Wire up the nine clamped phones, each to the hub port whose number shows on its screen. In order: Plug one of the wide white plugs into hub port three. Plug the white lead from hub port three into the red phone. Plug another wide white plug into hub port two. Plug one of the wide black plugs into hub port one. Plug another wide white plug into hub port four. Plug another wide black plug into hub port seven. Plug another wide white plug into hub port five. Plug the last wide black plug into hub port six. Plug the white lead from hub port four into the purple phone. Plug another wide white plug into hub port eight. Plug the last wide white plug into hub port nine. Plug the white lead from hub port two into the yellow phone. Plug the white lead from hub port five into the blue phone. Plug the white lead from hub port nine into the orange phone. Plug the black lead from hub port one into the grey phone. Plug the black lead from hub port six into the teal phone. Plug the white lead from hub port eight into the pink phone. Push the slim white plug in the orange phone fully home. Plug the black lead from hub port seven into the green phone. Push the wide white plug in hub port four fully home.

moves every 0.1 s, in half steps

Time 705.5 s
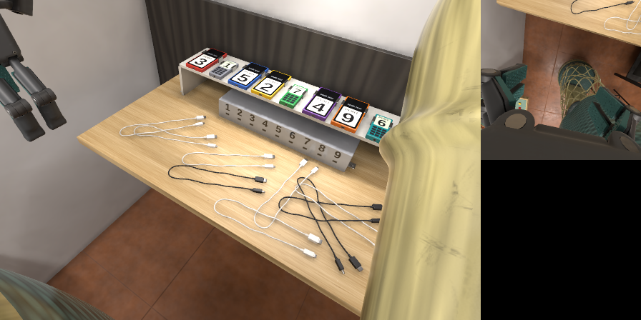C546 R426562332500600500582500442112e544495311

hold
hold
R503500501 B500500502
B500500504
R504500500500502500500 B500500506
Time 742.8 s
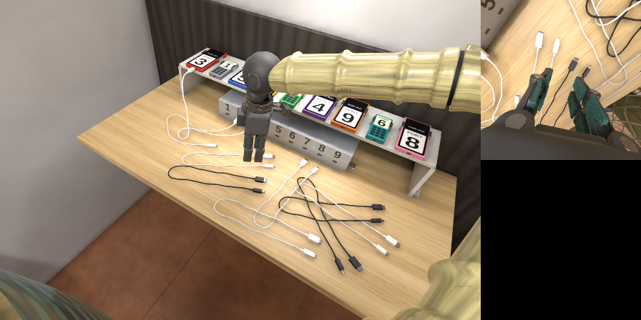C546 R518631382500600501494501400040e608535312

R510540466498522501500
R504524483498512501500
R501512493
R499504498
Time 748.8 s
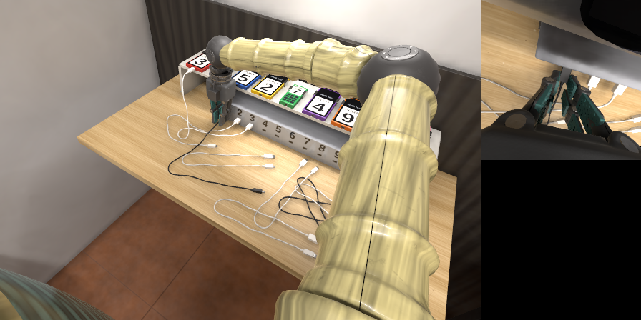C546 R493645438500600500585500447015e566554349

hold
hold
R506500508
R507500512
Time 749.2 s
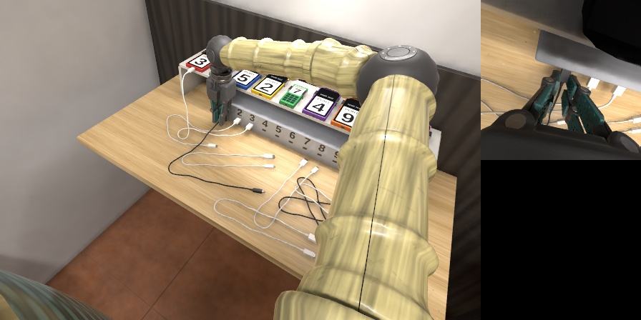C546 R493645439500600500585500447015e566554349

R511500515
R511500517
R511500515
hold
hold
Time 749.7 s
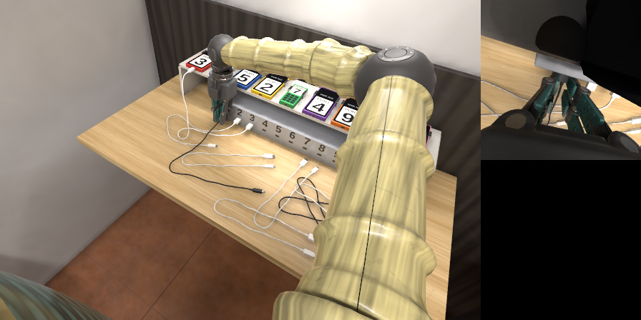C546 R493645440500600499585500447015e565554349

R503500503
R499500498
R498500496e506504498
hold
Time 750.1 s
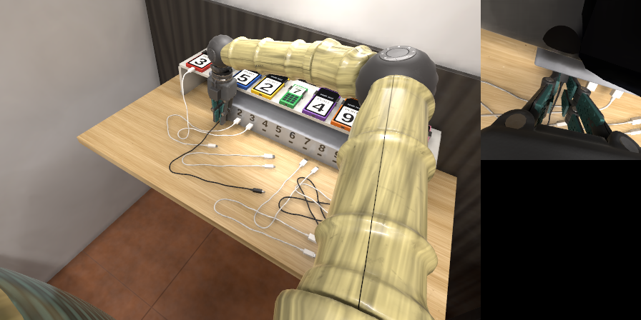C546 R493645440500600501585500447015e566554349

hold
hold
R501500497500500500513
hold
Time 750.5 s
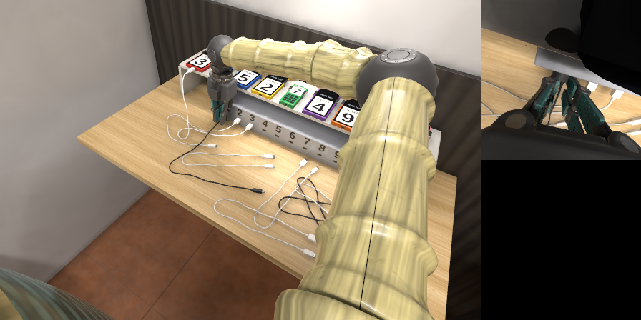C546 R493645440500600501585500447018e566555349

hold
hold
R496488495
R494470490
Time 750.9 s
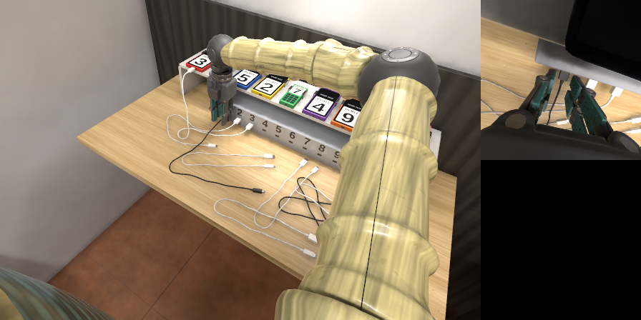C546 R493644439500600501585500447028e566554349

R498440484500500500512
R508408477
R526392470500502500500
R545394462
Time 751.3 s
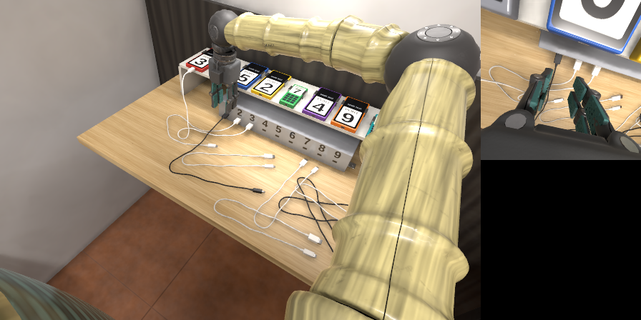C546 R497624433500600501584500446040e572544345

R569420452498504501500
R589458438498506501500
R603490430498506501500
R608504426497506499500
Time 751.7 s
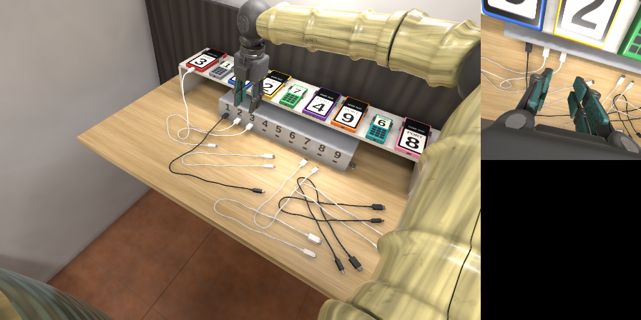C546 R516616420500600501582501443040e590537331

R606508426497504499500
R604510427498504501500e586512415
R606518426498506501500e583518412
R604528427497506499500e575520413
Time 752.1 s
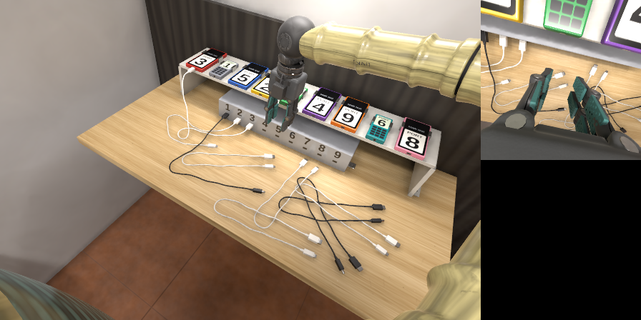C546 R539619404500600501580501440040e609539312

R596544433497504499500e564524420
R584564442498504501500e555534428
R567568453500504500500e540532445
R547562468e525530466
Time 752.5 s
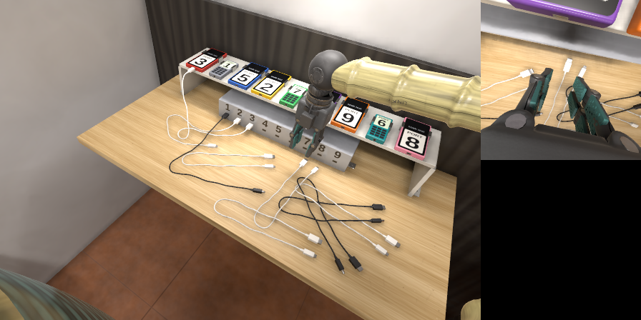C546 R556632392500600501578501438040e621545297

R525544481499502498500
R510524492
R505510496
hold
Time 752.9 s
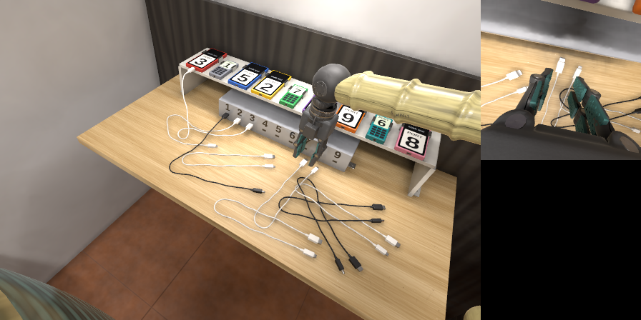C546 R558637390500600500578500437040e623548294

hold
hold
hold
hold
R494520502500500500486
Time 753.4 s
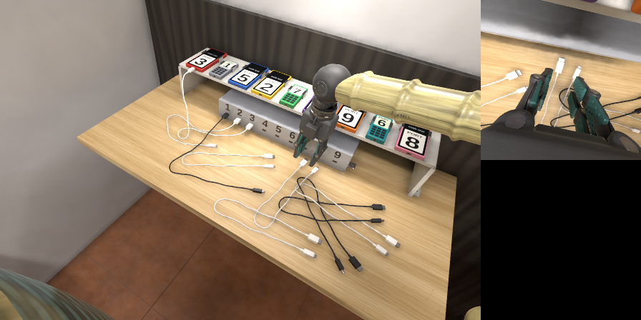C546 R558638390500600500578500437040e623548294

R489542505
R489552505
R491546504
R494538500
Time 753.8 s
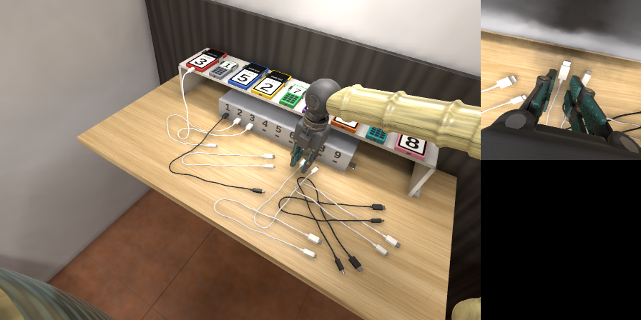C546 R556648391500600500578500437026e621551298

R497530499
hold
R499504498
R500504500500500500474
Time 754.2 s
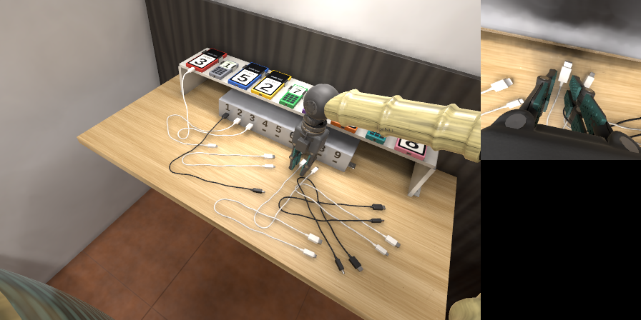C546 R556651391500600500578500437026e621553299

hold
hold
hold
hold
hold
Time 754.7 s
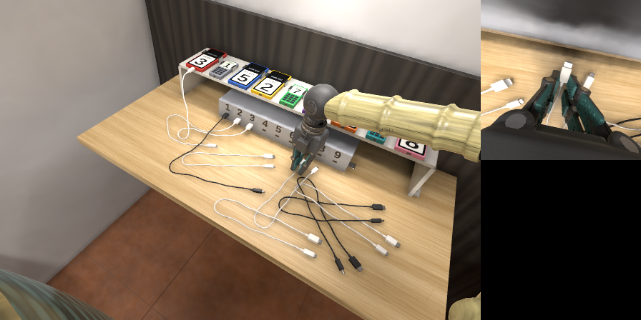C546 R556651391500600500578500438015e621553299

R497484499
R496462500
R488430503
R473406507500498500500e496468500
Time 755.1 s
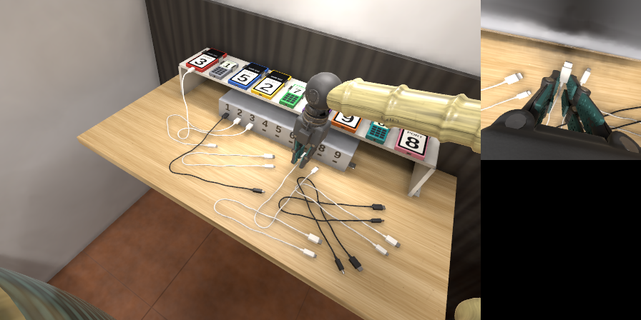C546 R555641392500600500578500438015e621549298

R450404514500496500500e483464518
R428420521498494501500e470464538
R406454528498492501500e454474562
R393488533500492500500e443488577
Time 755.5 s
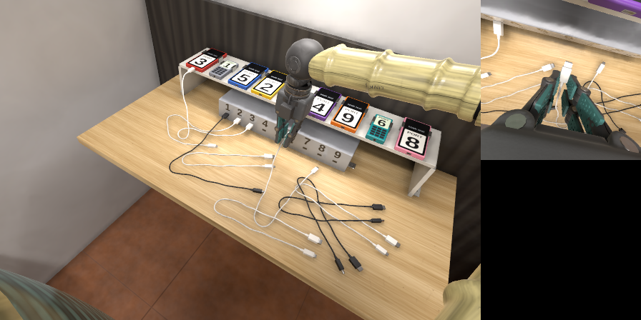C546 R538627397500600500581500442015e615542305

R387510535500492500500e436498582
R393520535500490500500e435504579
R429546538e448520562
R468572539503496501500e466538544
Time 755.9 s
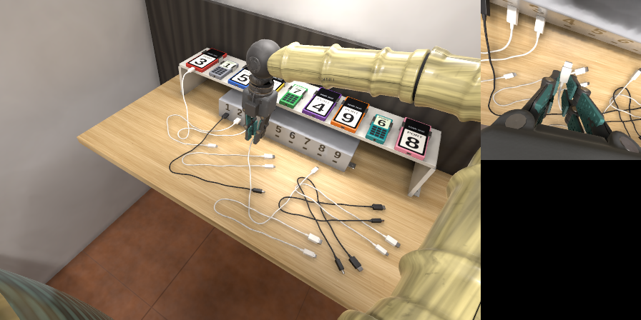C546 R519634405501600499584499446015e601543322

R498574531
R510556520
R508532510
R502514506
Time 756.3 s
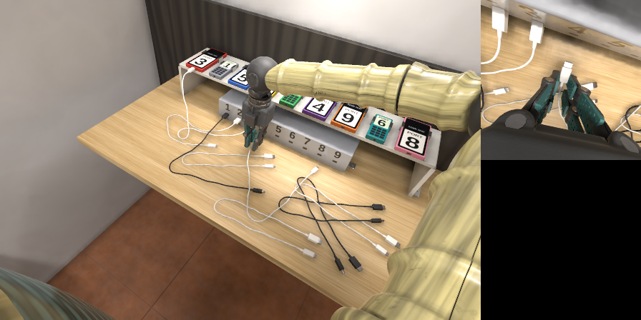C546 R520645409500600500585500447015e599550326

R501506502
hold
hold
hold
hold
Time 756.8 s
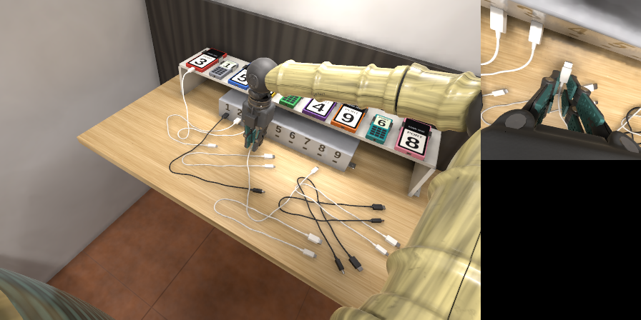C546 R520645409500600500585500447015e599550326

R506498515
R513498531
R514500535499500498500
R513500531
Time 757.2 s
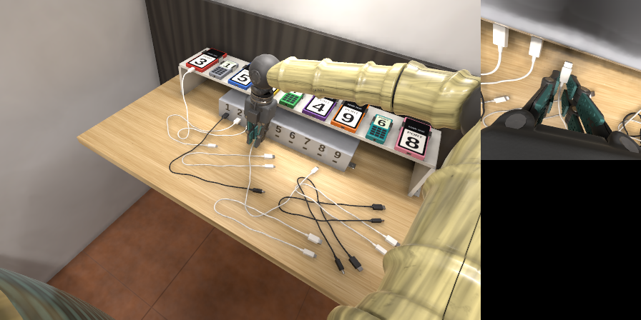C546 R522645414500600500585500447015e597551328

R512500525
R510500520
R506500510
hold
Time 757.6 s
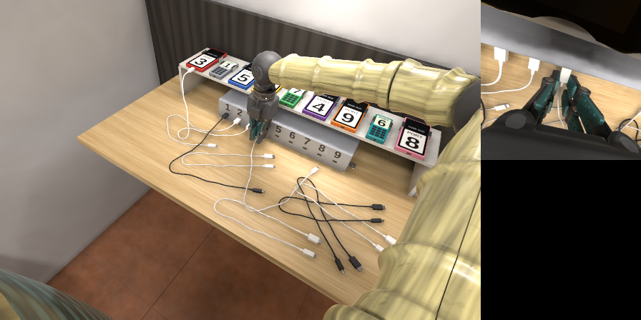C546 R524645418500600500585499447015e596551329

hold
R506498508
R507498512
R511500515502502499500
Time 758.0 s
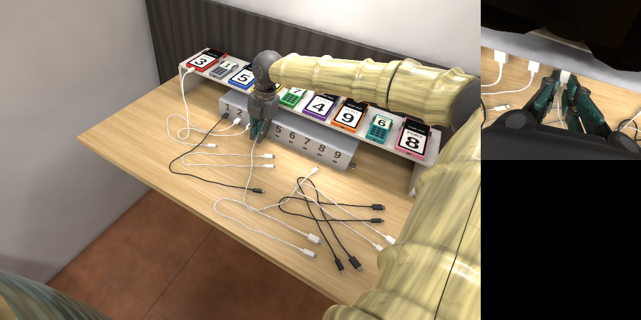C546 R525645419500600499585499447015e595551329

R511500515
R510500513
hold
hold
R503500503
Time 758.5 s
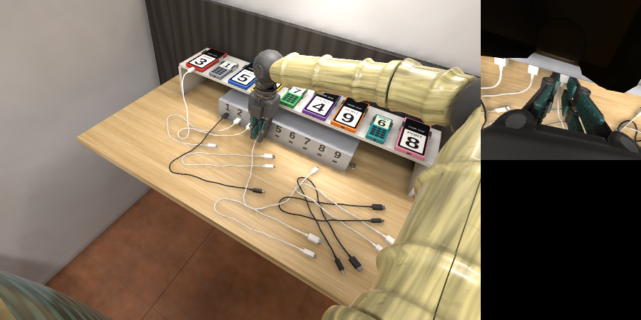C546 R525645419500600499584500446015e595552329

R498500496
hold
R498498496
hold
hold
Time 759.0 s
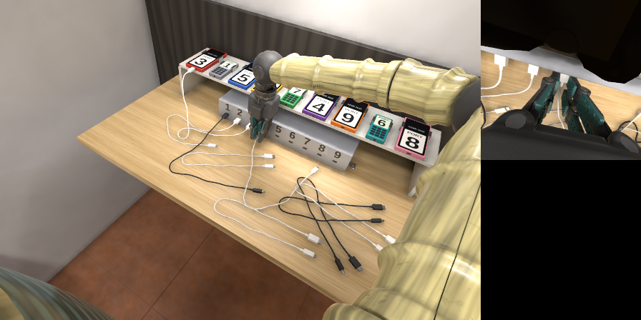C546 R525645419500600500584500446015e595551329

R498498496500500500513
hold
hold
hold
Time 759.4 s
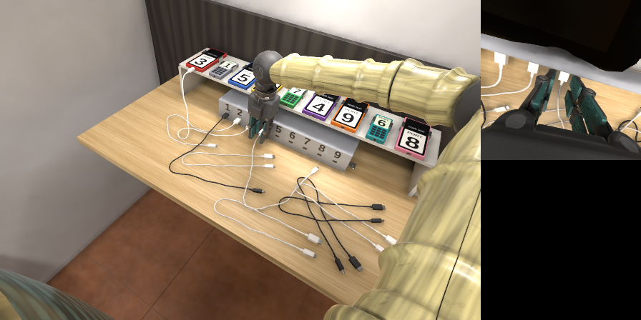C546 R525645419500600500584500446028e596551329

R498490496
R494470490
R496442476500508500512
R507416458500518500500
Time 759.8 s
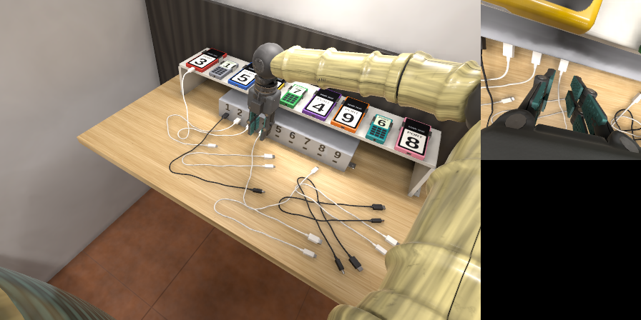C546 R525636415500600501582500443039e597547327

R526418437500534500500
R544444413498554501500e564472424
R556474395498566501500e572488412
R560496389498570501500e572496406
